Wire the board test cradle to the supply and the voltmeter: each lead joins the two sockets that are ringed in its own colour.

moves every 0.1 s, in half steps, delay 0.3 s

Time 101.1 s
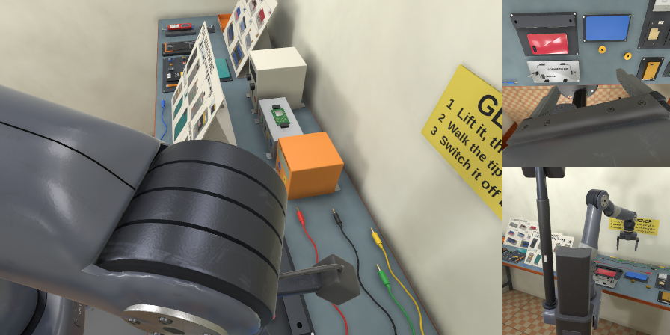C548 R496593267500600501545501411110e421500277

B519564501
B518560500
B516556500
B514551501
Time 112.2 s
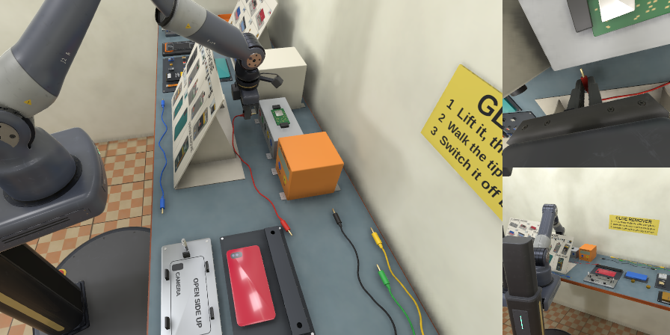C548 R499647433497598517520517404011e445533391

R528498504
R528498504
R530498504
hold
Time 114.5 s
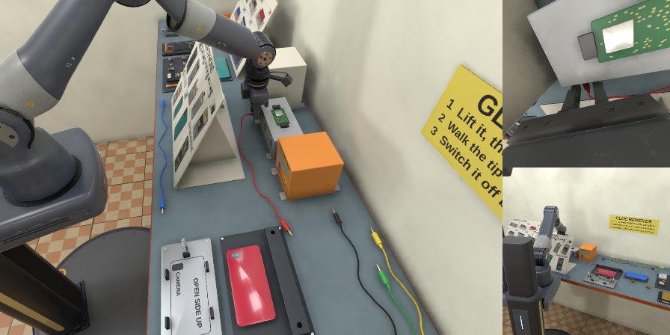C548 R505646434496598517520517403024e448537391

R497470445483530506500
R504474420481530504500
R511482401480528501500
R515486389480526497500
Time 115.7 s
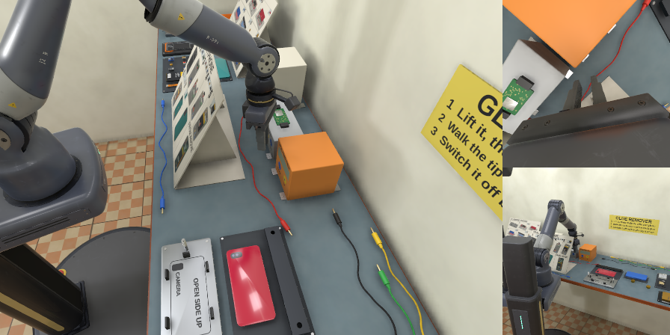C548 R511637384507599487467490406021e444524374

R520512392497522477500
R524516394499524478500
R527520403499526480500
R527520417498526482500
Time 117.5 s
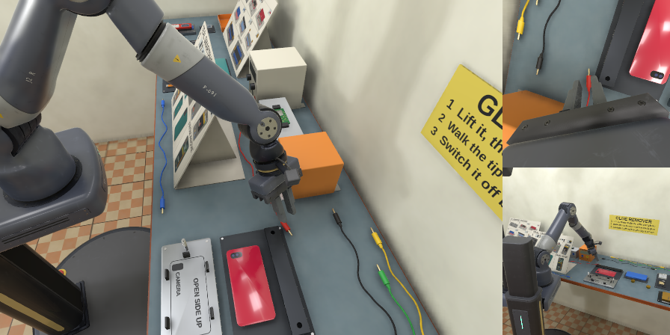C548 R523645337528591470427500432018e451528355

R500522502
R500520500
R498516500
R498514498
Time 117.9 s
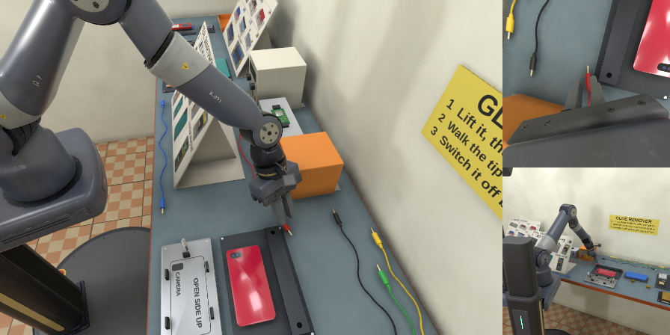C548 R523650338527591469424501435018e453531356

R498510498
hold
hold
R498504500500500500483
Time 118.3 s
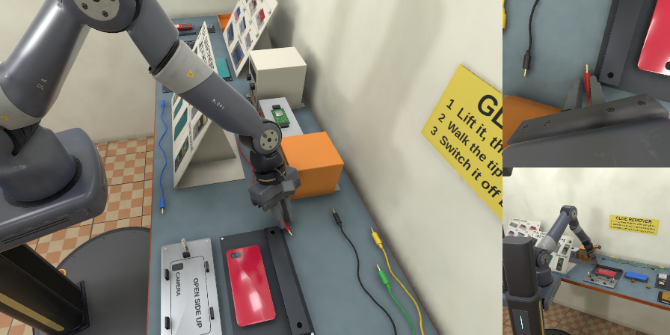C548 R523654338527591469424501435018e455533356

hold
hold
hold
hold
hold
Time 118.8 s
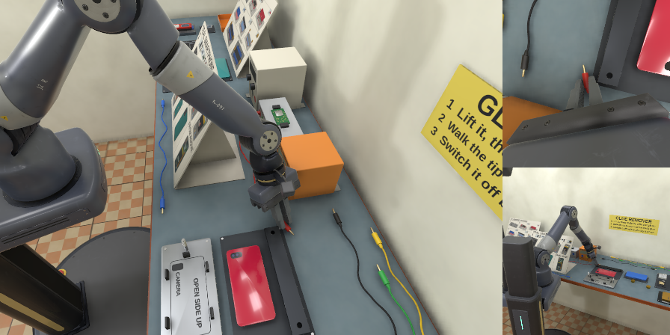C548 R522654338527591469424500435011e455533356

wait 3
R498482502502498502500
R496458501499494506500
R492434501498490512500
R485426506497488520500
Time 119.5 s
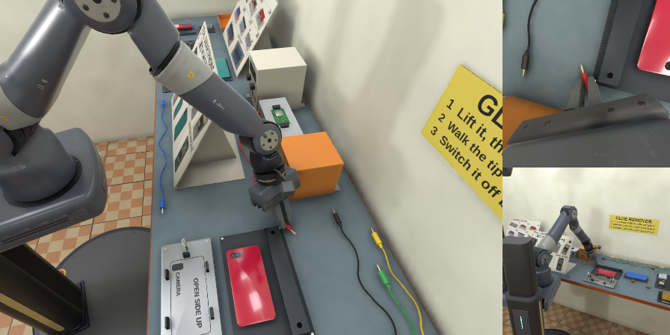C548 R522654338526591469424500435010e455533356

R480428512496488528500
R476436517496486532500
R472446529496486534500
R471452539498486534500
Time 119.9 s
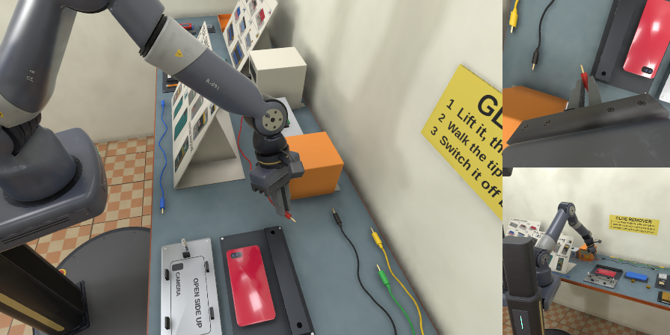C548 R520641339518593469430491430010e450527356

R471460549500486532500
R471466551500486528500
R474474547501488524500
R481480536500492518500
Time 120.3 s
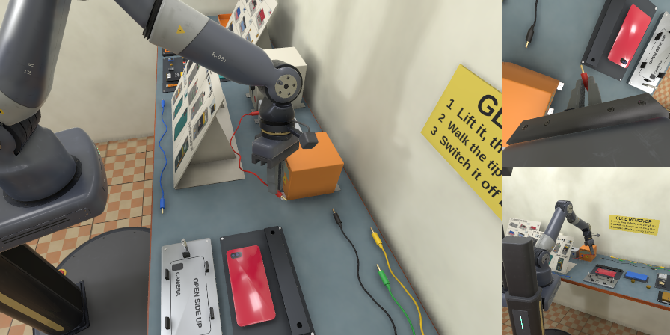C548 R515629346498595468442473423010e447524359

R489490519501496510500
hold
hold
hold
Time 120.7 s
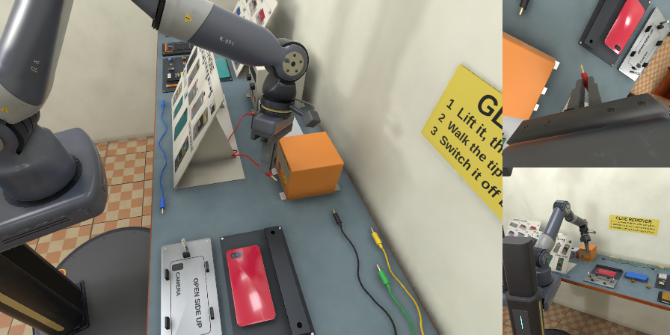C548 R510624355486593467453465419010e447524364

hold
hold
R498500498
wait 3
B501502500
B502508500
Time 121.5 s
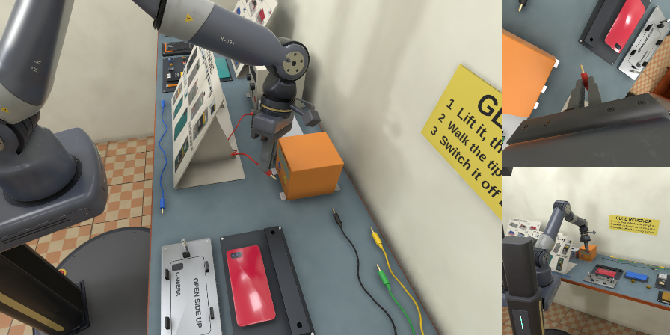C548 R510624355485594468454465419010e447525364

B505518499
B508528499
B511537499
R498498502498500500500 B513544499
B514551499
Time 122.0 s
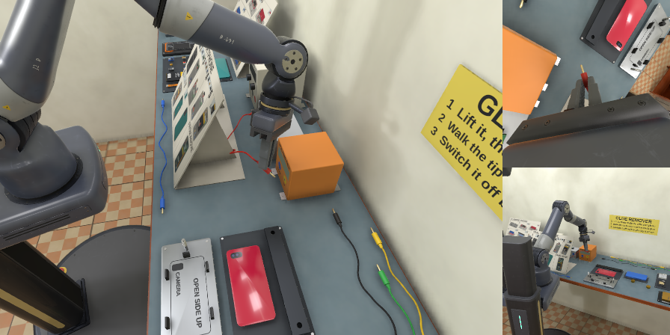C548 R509624358485594468454465419010e446525367

B516556499
R498498502 B518561498
B519564498
B519566498
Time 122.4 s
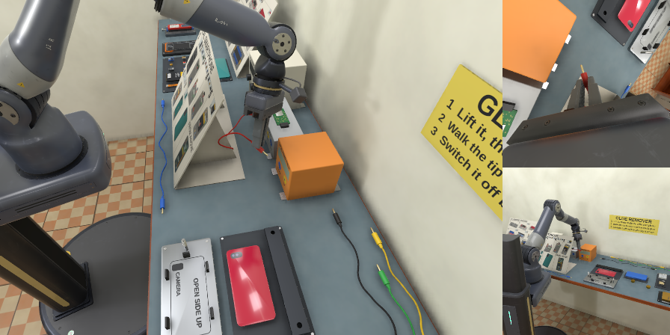C548 R506624377485593468453464419010e443525386

B518566498
B518564498
B518562499
B517557499
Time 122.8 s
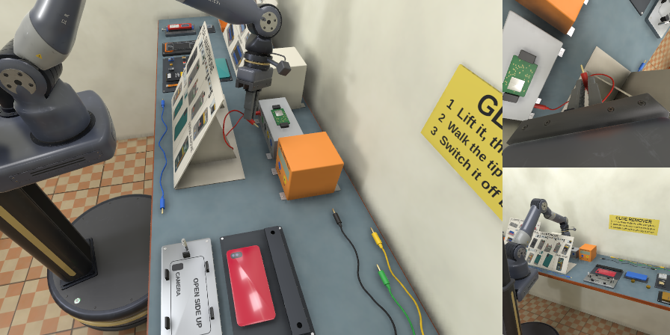C548 R500624405485593467453464419010e437525414

B515552499
B513547499
B511540499
B509530499
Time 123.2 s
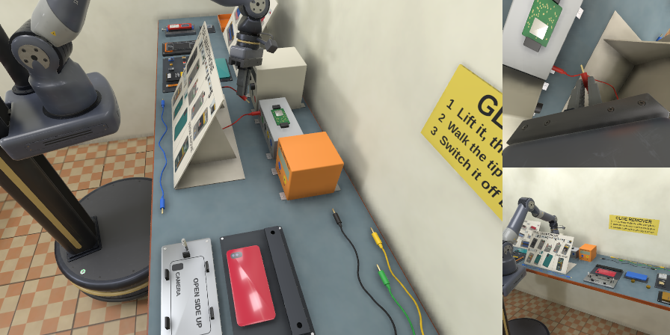C548 R495624432485593467453464420010e432525441

B506521499
B503511500
hold
hold
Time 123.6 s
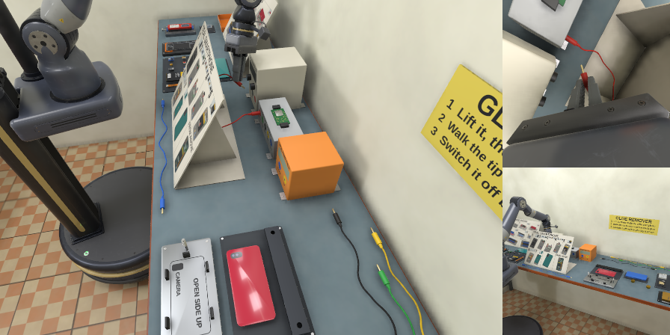C548 R491624449485593467452464420010e428525459

hold
hold
hold
R496498501496494499500
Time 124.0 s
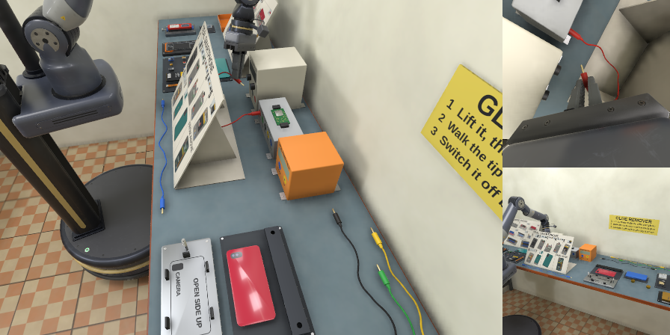C548 R491624451485593468452464420010e428525461

R494498503492488499500
R489500507486482500500
R487502510482478500500
R486506512480476497500
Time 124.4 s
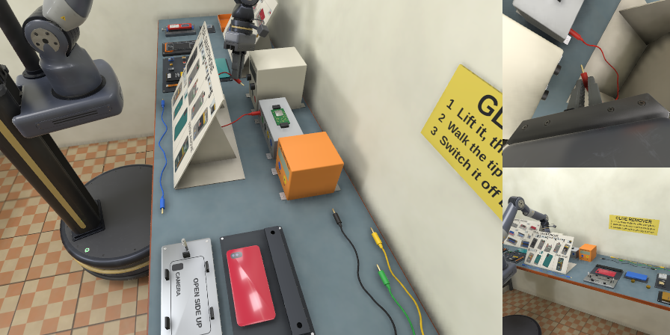C548 R490624452486593465455463419010e428524462

R488510513478474495500
R496516514478472495500
R503522510478474495500
R505528507476474495500
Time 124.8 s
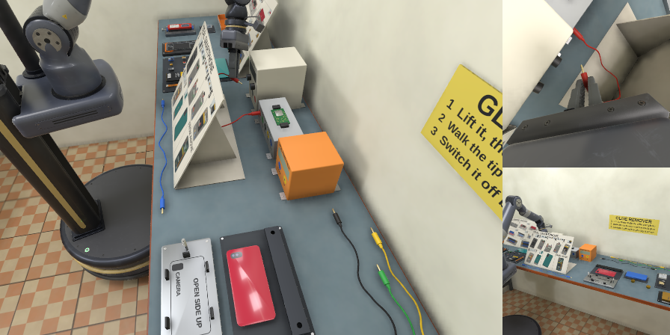C548 R488625454494587451468452418010e426523467

R508530503476474495500
R508530499478472495500
R507530495479472493500
R509530493481472493500
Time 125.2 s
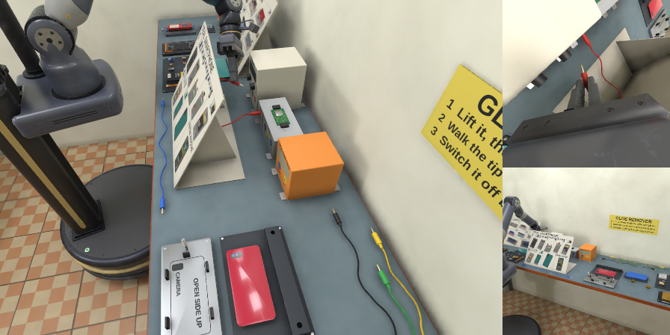C548 R489631456508577437482439423010e426525473

R509530491481472493500
R509526489481470493500
R509524491483470494500
R511520491485472494500
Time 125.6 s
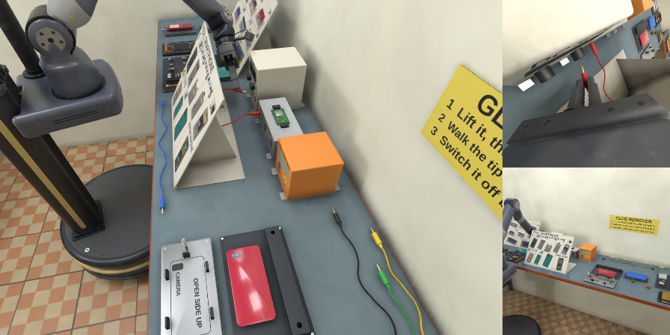C548 R491638455525566430495428430010e428530478

R511516491485474492500
R507510493487478492500
R503508494491482495500
R503504494495488495500
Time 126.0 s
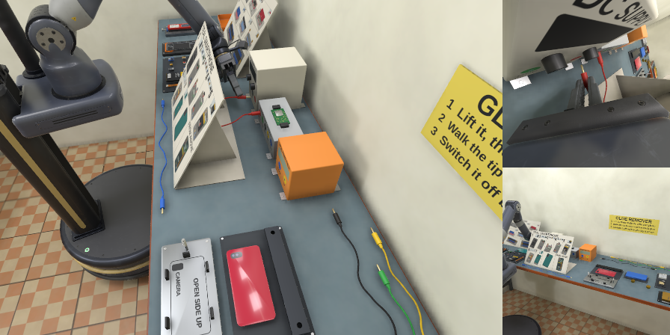C548 R493643453544556429506420440010e431534480

R501502494496492497500
hold
hold
hold
